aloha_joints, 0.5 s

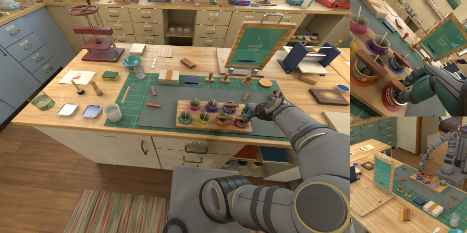R joints -13 -17 -38 134 6 25 -27, 391 -124 78, 0 0 -100, 100 -9 0, 15, tips 13 24 105, 20 51 106, 5 53 105. Torso joints 470. Base. Head 6 54. Camera 11 166 572, 58 6 -81, 10 -99 0
[-0.228, -0.304, -0.671, 2.335, 0.106, 0.444, -0.473, 0.19, 0.013, 0.024, 0.105, 0.020, 0.051, 0.106, 0.005, 0.053, 0.105, 0.470, 0.000, 0.000, 0.000, 0.102, 0.950]

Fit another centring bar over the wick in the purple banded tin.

[-0.212, -0.310, -0.707, 2.127, 0.107, 0.670, -0.522, 0.34, 0.013, 0.019, 0.105, 0.020, 0.060, 0.106, 0.005, 0.060, 0.105, 0.470, 0.000, 0.000, 0.000, 0.101, 0.950]
